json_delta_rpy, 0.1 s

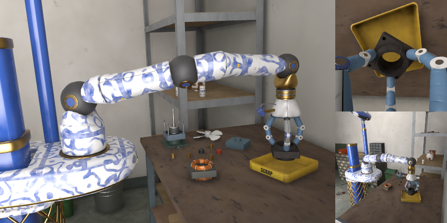R 696 -147 94, 1 -1 -100, 46 89 0, 64, tips 0 -39 146, 34 20 146, -35 20 146. Base. Camera 117 -959 420, 22 95 -21, 97 -24 -5

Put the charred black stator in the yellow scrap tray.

{"arm": {"position": {"x": 0.3, "y": -0.1, "z": -3.5}, "grip": 0.34}}
